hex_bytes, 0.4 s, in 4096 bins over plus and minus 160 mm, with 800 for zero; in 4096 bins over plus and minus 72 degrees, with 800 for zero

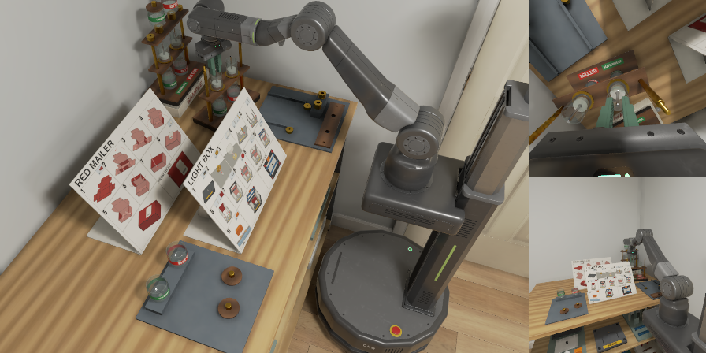R -173 947 1297, 0 100 0, -74 0 -68, 15. Base. Camera 1165, 0 76 65, 100 0 0

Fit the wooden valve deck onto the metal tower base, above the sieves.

80B7EB6D8800800800DE2800800800
